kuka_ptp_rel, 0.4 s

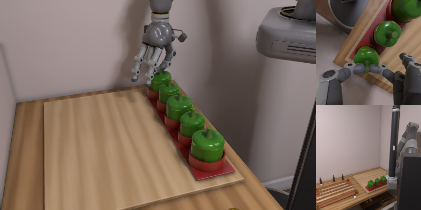R joints 15 36 27 125 -41 28 -44, 486 80 114, 1 4 -100, 26 97 4, 8, tips 0 -20 157, 30 95 176, 0 11 160, -30 95 176. Torso joints 913. Base. Camera 62 1021 569, 36 -79 -50, -91 -41 -1

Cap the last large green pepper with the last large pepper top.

PTP_REL {A1 0.00, A2 0.06, A3 0.06, A4 -0.18, A5 0.01, A6 0.17, A7 -0.09}
GRIP(5.9)
SET_thumb({thumb_x 0.0, thumb_y -3.8, thumb_z 2.1})
SET_middle({middle_x 0.0, middle_y 6.4, middle_z 2.7})
